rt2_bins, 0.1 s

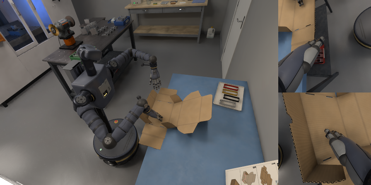R 488 -75 844, -25 -23 -94, 71 62 -34, 31, tips 55 104 74, 27 143 97, 3 157 98, -17 142 101, -39 123 85. L 402 372 867, -13 27 -95, -42 86 30, 30, tips 56 -104 74, 26 -144 97, 5 -154 102, -18 -145 97, -40 -121 88. Base. Camera 762 -713 1783, -33 66 -67, 93 34 -12

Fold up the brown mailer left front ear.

0 128 128 128 128 128 128 180 128 128 128 128 128 128 128 128 129 127 129 127 128 128 128 119 126 126 130 129 130 176 128 128 128 128 128 128 128 128 128 128 128 128 128 128 128 128 128 128
